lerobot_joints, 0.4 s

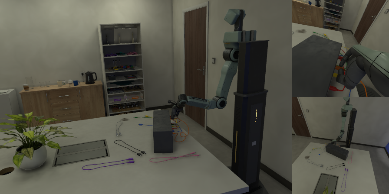R joints -79 10 98 -41 -103 109, 320 446 869, 18 30 -94, 82 -57 -3, 1, tips 19 41 129, 24 69 132, 8 54 76, -13 51 67. Torso joints 692. Base. Camera -1240 1452 1574, 87 -42 -26, -45 -89 -5
{"j1.pos": -78.5, "j2.pos": 9.8, "j3.pos": 98.3, "j4.pos": -41.2, "j5.pos": -102.6, "j6.pos": 109.2, "grip.pos": 1, "thumb_x.pos": 19.5, "thumb_y.pos": 41.3, "thumb_z.pos": 128.6, "index_x.pos": 24.4, "index_y.pos": 69.0, "index_z.pos": 131.9, "middle_x.pos": 8.5, "middle_y.pos": 53.9, "middle_z.pos": 75.5, "ring_x.pos": -13.5, "ring_y.pos": 51.4, "ring_z.pos": 67.3, "t1.pos": 692.0, "forward.pos": 0.0, "left.pos": 0.0, "turn_left.pos": 0.0}

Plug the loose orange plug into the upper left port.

{"j1.pos": -83.8, "j2.pos": 4.9, "j3.pos": 109.3, "j4.pos": -42.0, "j5.pos": -106.1, "j6.pos": 102.9, "grip.pos": 6, "thumb_x.pos": 20.1, "thumb_y.pos": 37.7, "thumb_z.pos": 128.4, "index_x.pos": 23.7, "index_y.pos": 74.5, "index_z.pos": 131.2, "middle_x.pos": 8.5, "middle_y.pos": 52.5, "middle_z.pos": 82.0, "ring_x.pos": -13.5, "ring_y.pos": 48.9, "ring_z.pos": 72.8, "t1.pos": 692.0, "forward.pos": -0.1, "left.pos": 0.0, "turn_left.pos": 0.0}
